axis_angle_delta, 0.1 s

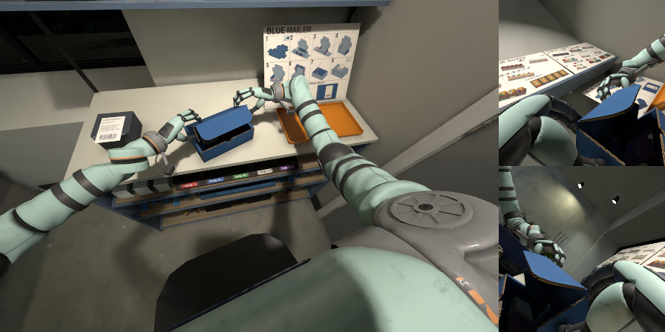R 577 -201 130, 7 74 -67, 17 65 74, 44, tips 13 11 104, 18 67 105, 3 68 105. L 538 -30 128, 36 -65 -67, -44 52 -73, 44, tips 12 -11 104, 18 -67 105, 4 -67 105. Base. Camera 137 -29 531, 46 -23 -86, -37 -93 6

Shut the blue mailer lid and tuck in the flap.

right position: -0.9 -0.2 -1.4; rotation: 0.37 -0.32 0.87 8.6; gripper: 4.3; thumb: 0.0 0.1 0.0; index: 0.0 0.1 0.0; middle: 0.0 0.0 0.0
left position: -0.9 -0.1 -1.5; rotation: -0.24 -0.45 -0.86 8.7; gripper: 4.2; thumb: 0.1 -0.2 0.1; index: 0.0 0.0 0.0; middle: 0.0 0.0 0.0
base: 0.0 0.0 0.0
